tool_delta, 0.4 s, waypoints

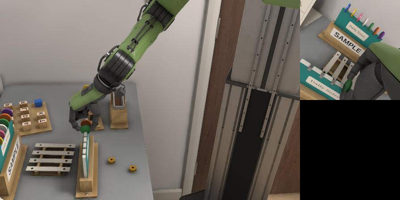R -161 640 832, 1 100 2, -99 1 -11, 14, tips 16 26 124, 16 67 125, 6 44 64, -10 42 56. Base. Camera 787, 3 54 84, 100 -5 0

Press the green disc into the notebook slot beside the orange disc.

R499500500500500500505t500496500i500504500m500499502r500500501 B500500500
